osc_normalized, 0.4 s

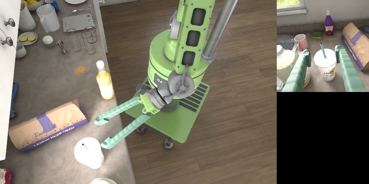R 666 -45 307, 67 -53 -53, -62 -78 0, 70. Camera 814 180 968, -46 -26 -85, -51 86 0

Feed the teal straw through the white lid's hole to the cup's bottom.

[-0.052, 0.041, 0.075, 0.000, 0.000, 0.000, 0.01]
